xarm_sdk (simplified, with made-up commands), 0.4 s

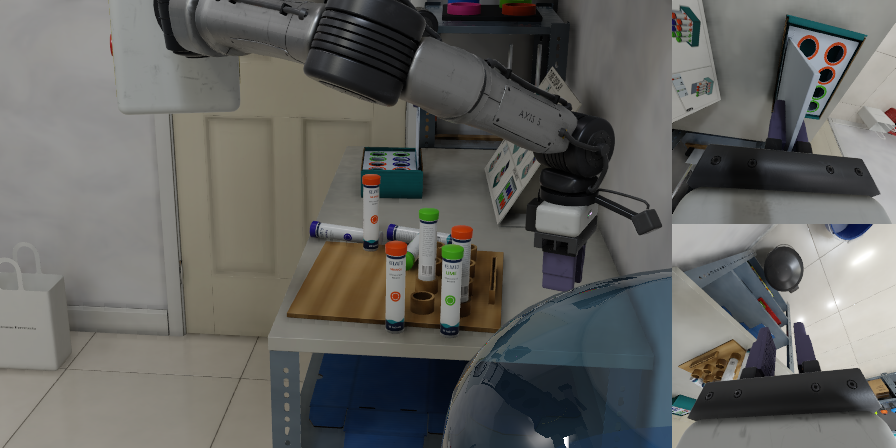R 481 -448 1069, 1 0 -100, -58 -81 0, 26. L 505 589 1070, 0 0 -100, -99 17 0, 3. Base. Camera 75 -1493 1528, 11 94 -34, 99 -11 0
right.set_servo_cartesian([481.2, -448.4, 1069.2, -179.7, -0.2, -35.6])
right.set_gripper_position(231)
left.set_servo_cartesian([505.2, 589.4, 1070.1, -179.9, 0.2, -99.9])
left.set_gripper_position(25)
base.move(0.0, 0.0, 0.0)

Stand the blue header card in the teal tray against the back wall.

right.set_servo_cartesian([480.1, -449.8, 1069.7, -179.8, -0.2, -35.6])
left.set_servo_cartesian([506.8, 596.0, 1073.0, -179.7, -2.0, -99.9])
left.set_gripper_position(34)
